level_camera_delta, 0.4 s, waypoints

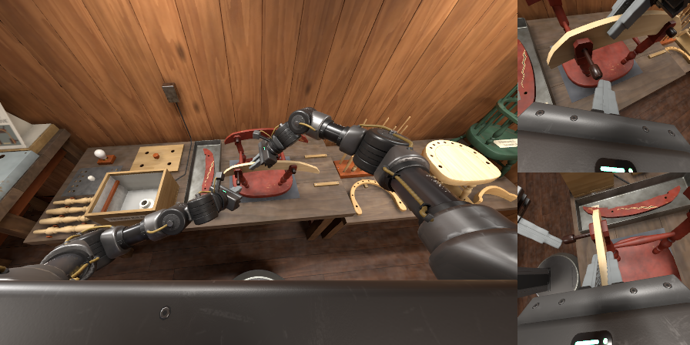R -27 577 461, -64 77 -6, -9 0 100, 12. L -82 600 357, 39 61 69, 87 0 -50, 0. Base. Camera 827, 0 81 59, 100 0 0

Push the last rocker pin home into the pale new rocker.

R500500499500501501488 L499499507500500500500 B500500500
